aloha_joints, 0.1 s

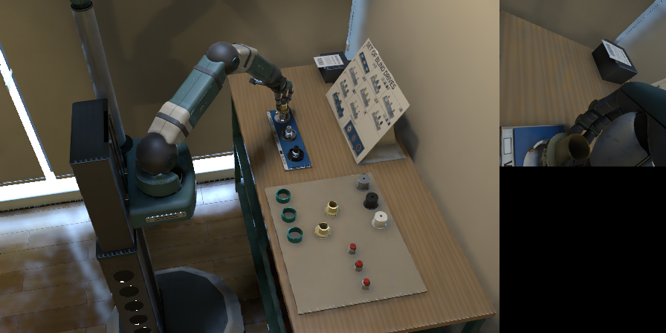R joints -45 61 75 7 0, 549 503 91, 0 0 -100, 71 70 0, 26, tips 15 25 124, 24 65 126, 7 66 125. Torso joints 677. Base. Camera 120 -1072 1434, 13 68 -72, 98 -20 -1
[-0.777, 1.071, 1.308, 0.116, -0.004, 0.27, 0.015, 0.025, 0.124, 0.024, 0.065, 0.126, 0.007, 0.066, 0.125, 0.677, 0.000, 0.000, 0.000]

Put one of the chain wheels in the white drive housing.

[-0.777, 1.111, 1.290, 0.093, -0.004, 0.11, 0.016, 0.039, 0.121, 0.022, 0.055, 0.123, 0.006, 0.061, 0.123, 0.677, 0.000, 0.000, 0.000]
